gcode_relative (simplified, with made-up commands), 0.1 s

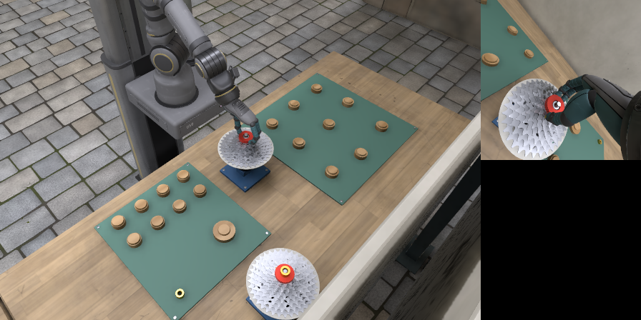R 428 -38 157, 0 0 -100, 100 8 0, 33, tips 14 17 105, 21 63 105, 5 62 105. Base. Camera 915 -550 892, -45 46 -77, 70 71 1

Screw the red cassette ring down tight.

G91 G1 X0.7 Y0.4 Z-0.2 A-0.1 B0.0 C-6.2 S18.6
